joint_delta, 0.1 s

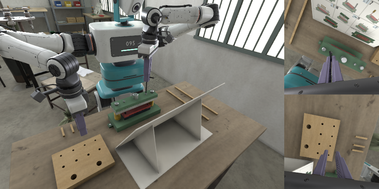R joints 127 61 -125 113 -75 82 126, 410 -309 108, 0 -1 -100, -99 -17 0, 25. L joints 120 18 -90 111 120 -89 -44, 314 14 210, 0 0 -100, 68 -73 0, 4. Torso joints 309. Base. Camera 836 -284 539, -72 38 -58, 44 90 4

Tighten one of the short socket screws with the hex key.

R499500499501499499500500 L540497458500526535769496 T501
